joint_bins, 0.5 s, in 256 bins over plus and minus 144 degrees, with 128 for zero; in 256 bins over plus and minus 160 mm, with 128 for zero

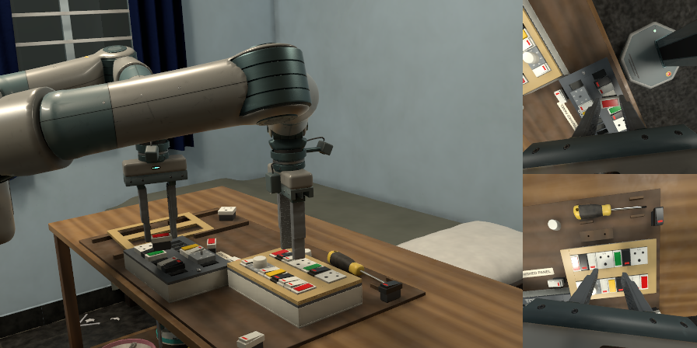R joints 103 42 -115 101 -83 72 71, 612 -254 109, -1 0 -100, -26 -97 0, 55. L joints 100 12 -104 120 -87 76 0, 430 -23 125, -1 1 -100, -96 29 1, 44. Torso joints 670. Base. Camera -80 -1215 544, 53 81 -23, 83 -56 -6

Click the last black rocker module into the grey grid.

126 128 128 109 132 129 149 109 127 123 128 123 128 128 138 69 128 128 128 128
